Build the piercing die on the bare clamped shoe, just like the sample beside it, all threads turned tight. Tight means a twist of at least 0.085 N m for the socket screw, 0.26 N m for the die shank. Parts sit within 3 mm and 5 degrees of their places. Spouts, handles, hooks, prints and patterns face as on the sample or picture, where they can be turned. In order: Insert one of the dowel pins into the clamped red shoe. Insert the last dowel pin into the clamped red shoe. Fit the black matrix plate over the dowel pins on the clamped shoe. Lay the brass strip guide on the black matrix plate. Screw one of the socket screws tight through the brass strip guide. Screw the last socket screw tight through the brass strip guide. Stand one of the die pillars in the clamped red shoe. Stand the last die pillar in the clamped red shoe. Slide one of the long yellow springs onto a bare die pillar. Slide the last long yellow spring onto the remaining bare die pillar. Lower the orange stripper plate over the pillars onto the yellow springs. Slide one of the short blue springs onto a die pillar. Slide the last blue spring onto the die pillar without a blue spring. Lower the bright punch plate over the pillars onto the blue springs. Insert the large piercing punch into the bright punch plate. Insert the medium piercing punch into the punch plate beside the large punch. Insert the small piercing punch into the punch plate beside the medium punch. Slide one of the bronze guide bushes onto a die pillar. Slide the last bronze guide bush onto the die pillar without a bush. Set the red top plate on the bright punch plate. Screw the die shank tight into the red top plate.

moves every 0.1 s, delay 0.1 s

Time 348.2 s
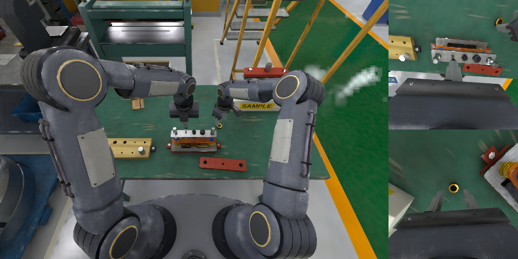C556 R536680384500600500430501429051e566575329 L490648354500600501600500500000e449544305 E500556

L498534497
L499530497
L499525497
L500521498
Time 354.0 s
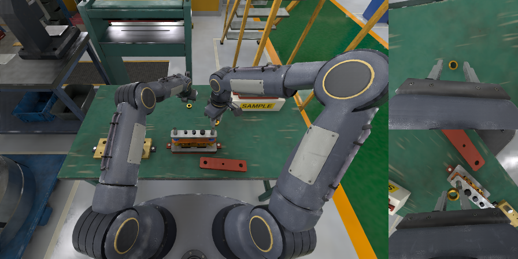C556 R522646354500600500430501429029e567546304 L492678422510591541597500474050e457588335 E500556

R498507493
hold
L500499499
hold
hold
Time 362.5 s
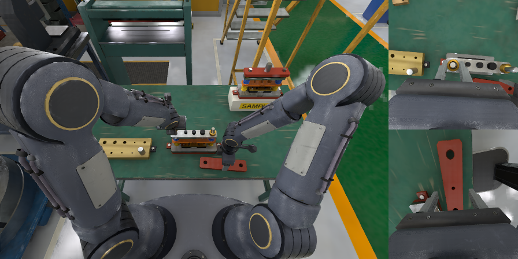C556 R535680326500600500492500400076e570553311 L478650353500591542600500500028e457535285 E500556

hold
hold
L500506499
L500513499
L500518498
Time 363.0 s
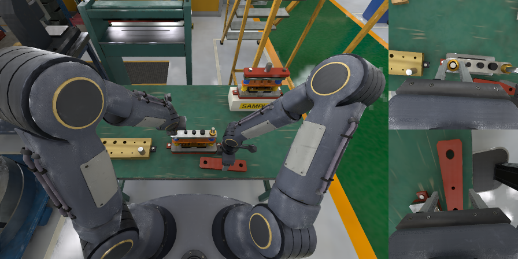C556 R535680326500600500492500400076e570553311 L478653353500591542600500500028e460536287 E500556

L499518498
L499516499
L500511499
L500505499
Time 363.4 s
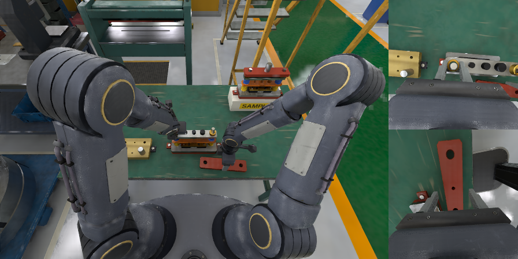C556 R535680326500600500492500400076e570553311 L478659353500591542600500500028e466538290 E500556

hold
hold
L500499499
hold
hold
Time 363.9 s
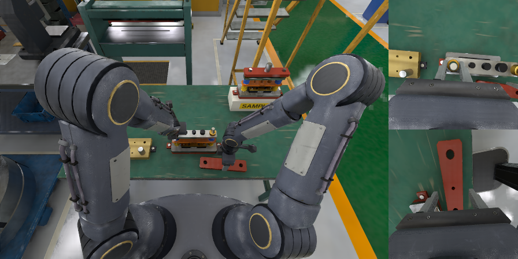C556 R535680326500600500492500400076e570553311 L478659353500591542600500500028e467538290 E500556

hold
L500499499500500500512
hold
hold
hold
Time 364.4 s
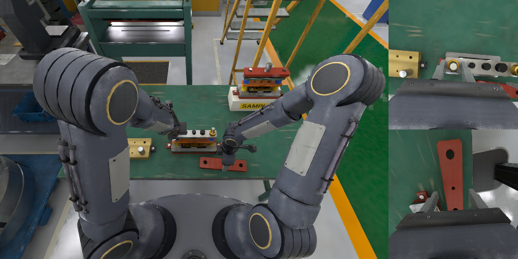C556 R535680326500600500492500400076e570553311 L478659353500591542600500500040e467538290 E500556

hold
R500504499 L499495499
R499510498 L499489498
R499518498 L497478498
R499523499 L495469497499500500500
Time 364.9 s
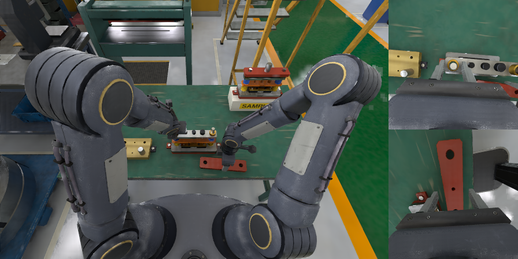C556 R535683326500600500492500400076e567555314 L478656353500591542600500500040e462536288 E500556

R499522499 L487469496496500500500
R499516499500500500460 L478479493493500500500
R500509499500500500460 L467497489491500500500
R500503499501500500460 L460512486489500500500
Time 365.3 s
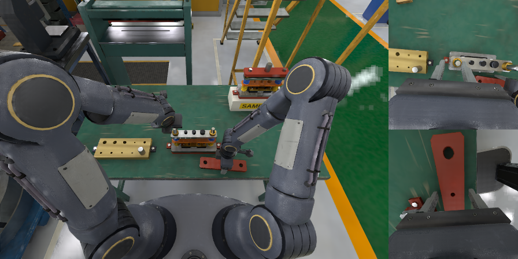C556 R535691326500600500492500400076e563559319 L473646352500593537600500500040e448534284 E500556

R500500499501500500460 L455522485487500500500
R500499499500500500460 L455524485486500500500
R500499499500500500490 L456524485486500500500
R500499499500500500490 L455525484487500500500
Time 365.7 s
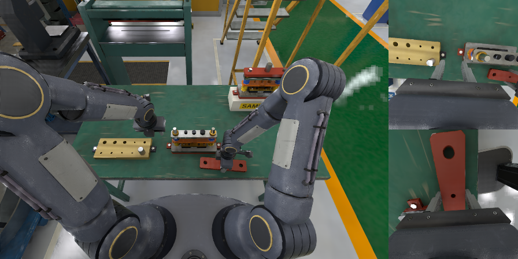C556 R535692326500600500492500400056e562560319 L454655345500598518600500500040e434537289 E500556

R500499499500500500490 L459527486488500500500
L464530487490500500500
L476527491493500501500
L488520495497500501500
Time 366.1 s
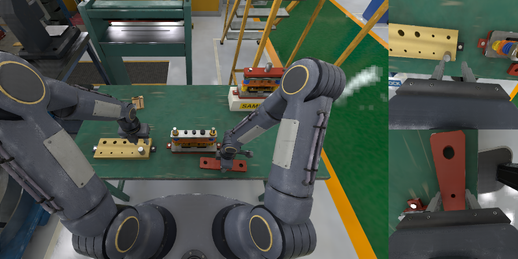C556 R535692326500600500492500400056e562560319 L439665341501600503600499500040e429542295 E500556

L496511498
L499504499500500500500
L500500499
hold
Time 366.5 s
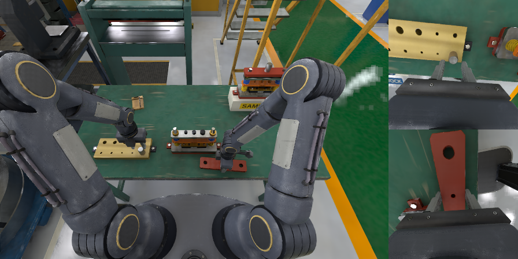C556 R535692326500600500492500400056e562560319 L436671339500600500600500500040e428545300 E500556

hold
hold
R500491499
R500481500
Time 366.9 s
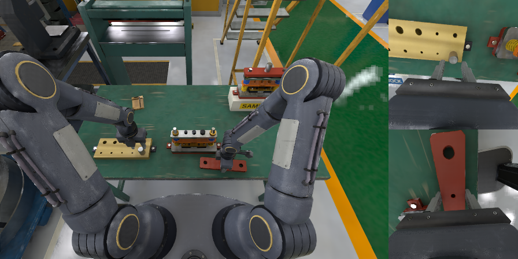C556 R535692326500600500492500400056e562560319 L436671340500600500600500500040e428545300 E500556

R499467500
R498455500
R496451501
R495452503
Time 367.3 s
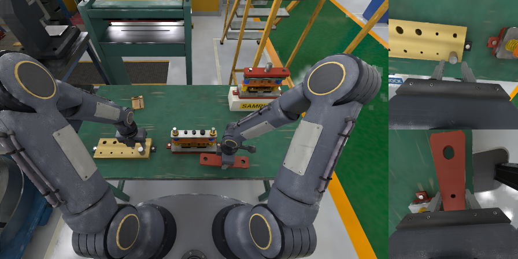C556 R534678326500600500492500400056e569553311 L436671339500600500600500500040e428545299 E500556

R493453505
R490452507500499500500
R485452510
R480454514501498500500
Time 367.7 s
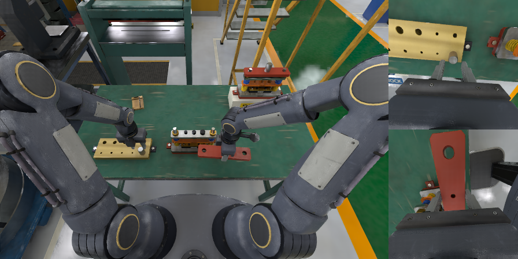C556 R531660329500600499493499400056e575545299 L436671339500600500600500500040e428545299 E500556

R472460520
R465465525501498501500
R459475529500497501500
R457484532500497500500
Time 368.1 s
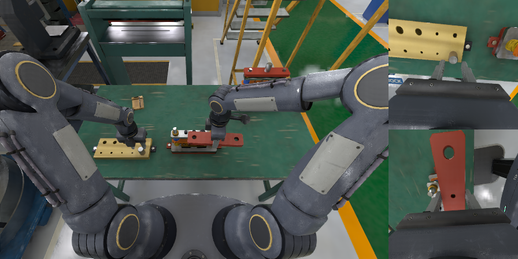C556 R519646337500600500495500400056e572543297 L436671340500600500600500500040e428545300 E500556

R455492533501497500500
R459498530501497501500
R471503520
R485506511
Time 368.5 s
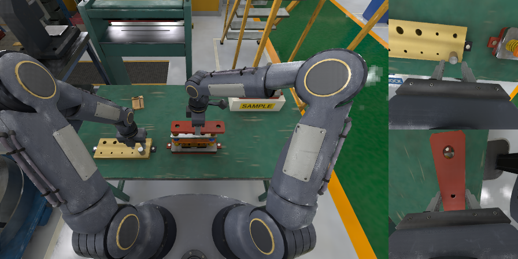C556 R502645350500600500500500400056e561550309 L436671339500600500600500500040e428545299 E500556

R496504503
hold
hold
R501495499500499500500
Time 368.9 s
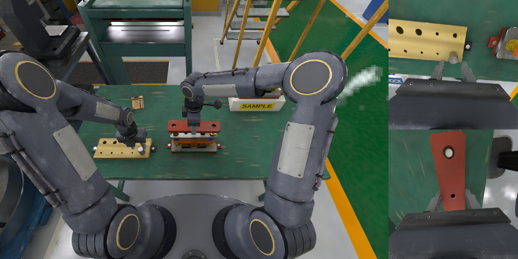C556 R500648352499600500500500400056e557552313 L436671339500600500600500500040e428545299 E500556

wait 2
R500495499
hold
R500497499
R501501499
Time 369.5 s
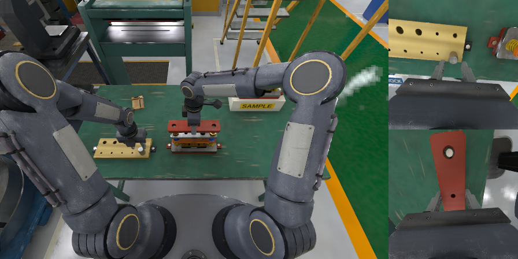C556 R499648352500600500501500400056e557553313 L436671339500600500600500500040e428545299 E500556

R501504499
R501506499
R500508499
R500511498
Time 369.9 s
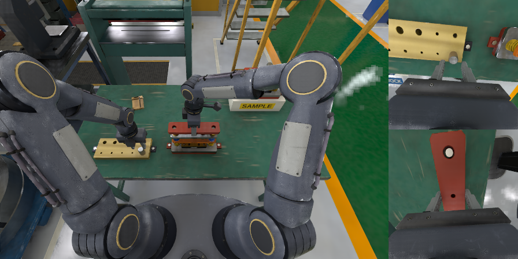C556 R500652352500600500501500400056e557554315 L436671339500600500600500500040e428545299 E500556

R500510498
R500507498
R500502499
hold
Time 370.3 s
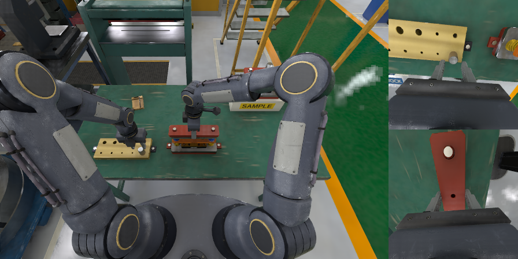C556 R499657352500600500500500400056e556556316 L436671339500600500600500500040e428545299 E500556

hold
hold
R500495499
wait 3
R500499499500500500511
hold
hold
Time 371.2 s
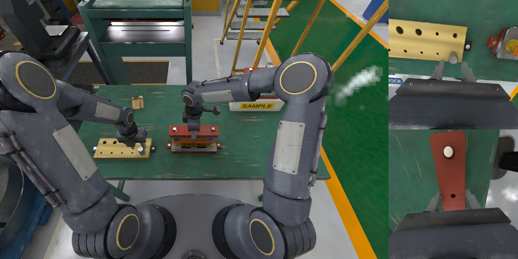C556 R499657352500600500500500400056e555556317 L436671339500600500600500500040e428545299 E500556

hold
hold
hold
R502498498 L501501499
R501491498 L500505500
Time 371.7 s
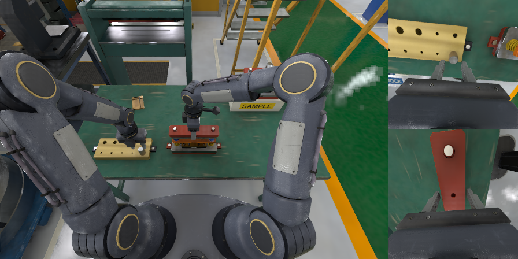C556 R499657352500600500501500400067e555556317 L436671340500600500600500500040e428545300 E500556

R504483498 L500511500
R513477495501500500500 L500517500
R526477491 L501520499
R538480488 L501520499
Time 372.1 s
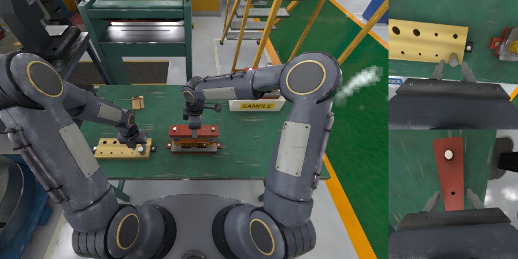C556 R501651352500600500500500400067e558553314 L436675340500600500600500500040e429547303 E500556

R545487487 L500518499
R550492485 L500515499
R552495484 L500511499500500500460
R555496483
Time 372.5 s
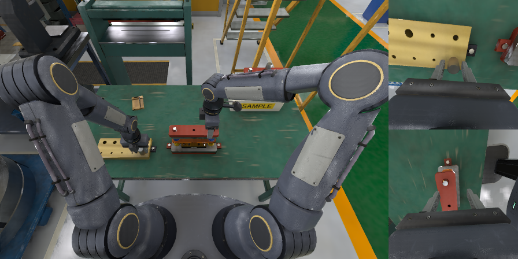C556 R521645346500600500500500400067e573545299 L436684340500600500600500500040e430553311 E500556

R554498484
R556499483
R556499483
R557499482
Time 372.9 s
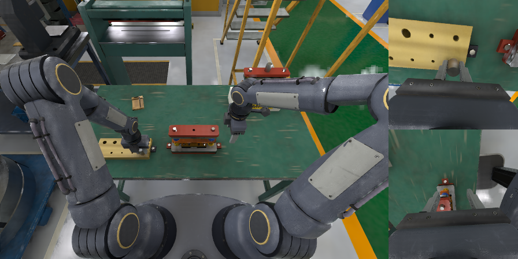C556 R541645340499600500501500400067e581542288 L436685340500600500600500500027e429554311 E500556

R555499483
R554500484
R548500486
R536499489
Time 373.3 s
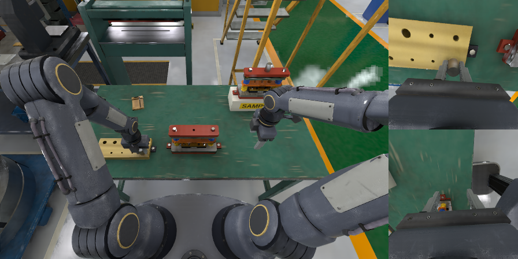C556 R567645333499600500500500400067e585538272 L435685340500600500600500500027e429554311 E500556

R522499492
R510499496 L500499499
hold
hold
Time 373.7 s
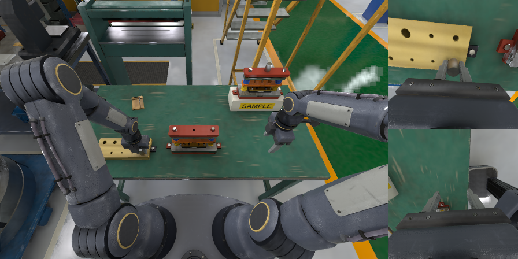C556 R575645331499600500501500400067e585538269 L436685340500600500600500500027e429554311 E500556

hold
L500491499
L500483499
L501472500
L501465499500499500500
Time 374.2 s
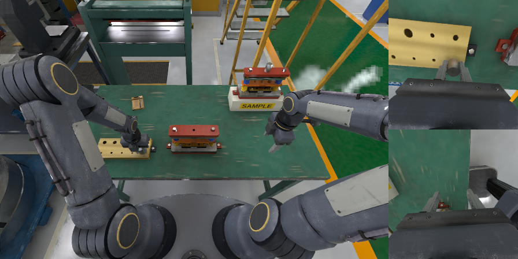C556 R575644331500600500500500400067e585538269 L436682340500600500600500500027e429551309 E500556

L504459500500497500500
L508459501500495500500
L513459502500491500500
L518462503500488500500
